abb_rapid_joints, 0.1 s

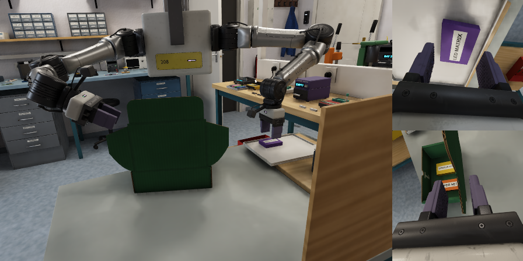R joints 72 41 -77 75 134 -63 -75, 612 -160 242, -4 86 -50, 100 4 -2, 36. L joints 84 73 -120 126 65 -63 -14, 342 355 74, 0 0 -100, -96 -28 0, 67. Torso joints 337. Camera 1248 67 429, -94 -1 -34, 1 100 -5
T_ROB_R: MoveAbsJ [71.9,41.3,-76.5,75.2,133.7,-63.4,-74.6], vmax, fine, tool0;
T_ROB_R: g_MoveTo 35.9;
T_ROB_L: MoveAbsJ [83.9,73.2,-119.8,126.1,65.3,-63.1,-14.2], vmax, fine, tool0;
T_ROB_L: g_MoveTo 66.7;
Set_torso [337.4];

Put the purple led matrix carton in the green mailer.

T_ROB_L: MoveAbsJ [83.5,72.9,-119.9,125.8,65.0,-62.8,-14.0], vmax, fine, tool0;
